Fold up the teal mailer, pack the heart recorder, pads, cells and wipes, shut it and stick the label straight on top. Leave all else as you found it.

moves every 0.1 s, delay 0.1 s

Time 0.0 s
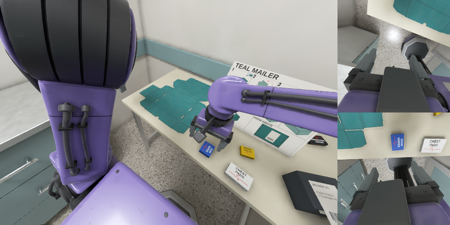C548 R534600299500600500584500445094e575517231 L440581355500600500584500445094e479514282 E533548

hold
E490502
E465507
E432514
E404520
E393522
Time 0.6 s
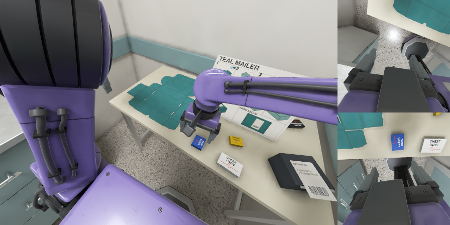C550 R522600303500600500592500460094e574516243 L420581344500600500591500460094e471513278 E524550

E402520
E431514
hold
hold
hold
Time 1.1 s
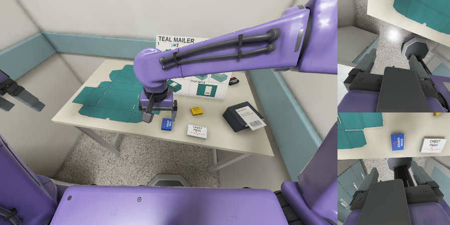C555 R491598307500600500600500499094e562515272 L382579304500600500600500499094e454511263 E501555

hold
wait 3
R500497500 L500497500
R500491500e500491500 L500491500e500491500
R500482500e500482500 L500482500e500482500
R500473500e500474500 L500473500e500474500
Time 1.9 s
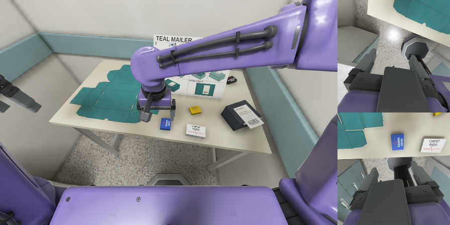C555 R490597307500600500600500500094e562515272 L381578303500600500600500500094e454512262 E500555

R500467499e501471498 L500467499e500471498
R500468500e501471499 L500468500e500472499
R500470500e500472499 L500470500e500472499
R501472500e500473500 L500472500e500473500
R500473500e500473500 L500473500e500473500
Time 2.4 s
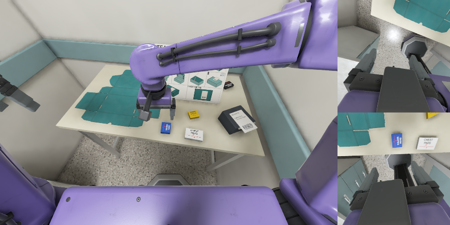C555 R490596307500600500600500500094e562516272 L381577303500600500600500500094e453512262 E500555

R500474500e500473500 L500473500e500473500
R500475499e500473501 L500474500e500473500
R500479500e499474502 L500479500e500473502
R500486500e499481502 L500486500e500480502
hold
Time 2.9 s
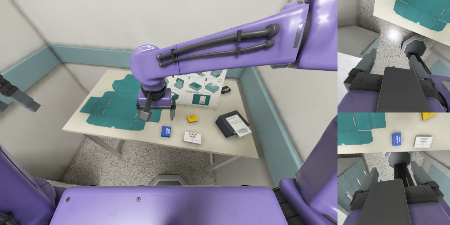C555 R490597307500600500600500500094e562516272 L381578303500600500600500500094e453512262 E500555

hold
hold
hold
B500500502
B500500508
B500500517
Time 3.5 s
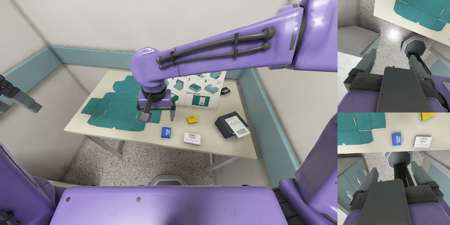C555 R490598307500600500600500500094e562515273 L381579303500600500600500500094e453511262 E500555

B500500526
L499500499 B500500533
B500500540
B500500547
L500500499 B500500554
